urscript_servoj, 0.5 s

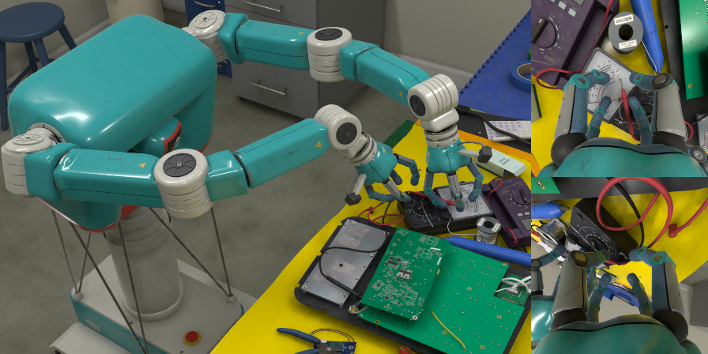R joints 107 10 -67 50 76 -61 -69, 637 145 57, 44 41 -80, -69 72 0, 39, tips 0 -26 123, 27 0 123, 0 26 123, -27 0 123. L joints 105 29 -71 32 -95 77 -31, 741 174 55, 35 -6 -93, 51 -83 24, 41, tips 0 27 123, 26 0 123, 0 -27 123, -27 0 123. Torso joints 197. Camera 1093 -871 1010, -47 61 -64, 82 57 -6
servoj([1.8646, 0.1716, -1.1689, 0.8663, 1.3267, -1.0646, -1.2129]) # right
rq_move(177) # right
set_thumb([0.000, -0.026, 0.123]) # right
set_index([0.027, 0.000, 0.123]) # right
set_middle([0.000, 0.026, 0.123]) # right
set_ring([-0.027, 0.000, 0.123]) # right
servoj([1.8355, 0.5034, -1.2349, 0.5528, -1.6543, 1.3466, -0.5448]) # left
rq_move(173) # left
set_thumb([0.000, 0.027, 0.123]) # left
set_index([0.026, 0.000, 0.123]) # left
set_middle([0.000, -0.027, 0.123]) # left
set_ring([-0.027, 0.000, 0.123]) # left
set_torso([0.197])

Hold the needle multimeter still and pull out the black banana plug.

servoj([1.8582, 0.1047, -1.1641, 0.7419, 1.3325, -1.0318, -1.2796]) # right
set_index([0.026, 0.000, 0.123]) # right
servoj([1.8141, 0.4912, -1.2322, 0.5329, -1.6479, 1.3272, -0.5563]) # left
rq_move(127) # left
set_thumb([0.000, 0.028, 0.123]) # left
set_middle([0.000, -0.049, 0.128]) # left
set_torso([0.196])
